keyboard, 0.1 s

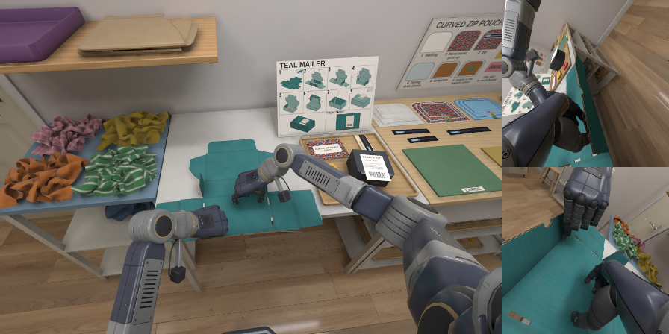R -11 652 424, -1 100 8, -100 -1 -9, 40, tips 15 8 124, 14 82 125, 6 44 73, -10 41 65, -21 39 59. L -104 625 304, -10 94 33, -96 0 -28, 5, tips 15 -32 124, 15 -61 126, 7 -44 75, -10 -40 66, -21 -39 60. Base. Head -7 49. Camera 1489, 0 75 66, 100 0 0

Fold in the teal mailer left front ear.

R> x2 L> r1 x1
